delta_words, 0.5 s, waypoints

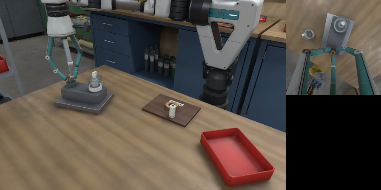R -246 321 659, 0 100 0, -53 0 -85, 21, tips 0 -17 199, 14 8 199, -16 9 199. Camera 410, 0 51 86, 100 -1 0

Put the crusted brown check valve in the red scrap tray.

R right 0 close 21t500507499i493496499m506496499
